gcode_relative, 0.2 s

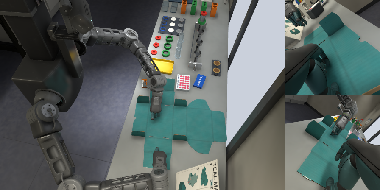R 526 -269 57, -1 17 -99, -3 99 17, 31, tips 16 15 107, 16 78 108, 6 44 74, -10 40 66. L 479 45 -1, 0 0 -100, -2 100 0, 31, tips 16 -15 107, 16 -78 107, 6 -44 74, -10 -40 66. Base. Camera 530 -656 1178, -10 58 -81, 99 13 -2

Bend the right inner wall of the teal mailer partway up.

T1 G91 G1 X-0.3 Y1.2 Z-28.3 A0.0 B-0.1 C-0.5 S31.0
T2 G91 G1 X0.0 Y0.0 Z0.0 A0.0 B0.0 C0.0 S32.4
